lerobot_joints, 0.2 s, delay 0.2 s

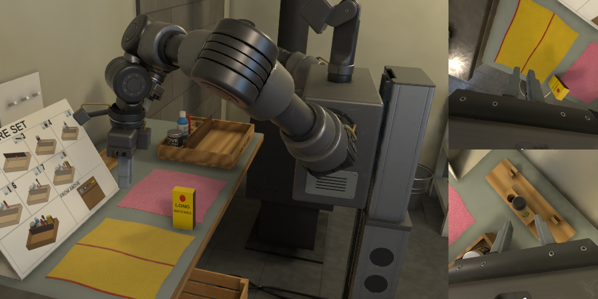R joints 111 33 -116 73 -43 28 -93, 709 -221 130, 31 48 -82, 84 -55 0, 41. L joints 150 47 -135 110 -80 31 -29, 462 411 223, 8 2 -100, 18 -98 -1, 14. Torso joints 671. Base. Camera 111 1134 638, 19 -90 -40, -98 -22 3
{"right_j1.pos": 110.9, "right_j2.pos": 32.8, "right_j3.pos": -116.5, "right_j4.pos": 73.3, "right_j5.pos": -43.1, "right_j6.pos": 27.8, "right_j7.pos": -92.6, "right_grip.pos": 37, "left_j1.pos": 150.1, "left_j2.pos": 47.4, "left_j3.pos": -135.4, "left_j4.pos": 109.7, "left_j5.pos": -79.7, "left_j6.pos": 31.4, "left_j7.pos": -29.4, "left_grip.pos": 13, "t1.pos": 671.0, "forward.pos": 0.0, "left.pos": 0.0, "turn_left.pos": 0.0}

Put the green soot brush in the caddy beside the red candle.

{"right_j1.pos": 110.1, "right_j2.pos": 32.4, "right_j3.pos": -116.3, "right_j4.pos": 73.2, "right_j5.pos": -42.6, "right_j6.pos": 26.7, "right_j7.pos": -92.1, "right_grip.pos": 31, "left_j1.pos": 150.1, "left_j2.pos": 47.4, "left_j3.pos": -135.4, "left_j4.pos": 109.7, "left_j5.pos": -79.7, "left_j6.pos": 31.5, "left_j7.pos": -29.4, "left_grip.pos": 13, "t1.pos": 670.9, "forward.pos": 0.0, "left.pos": 0.0, "turn_left.pos": 0.0}
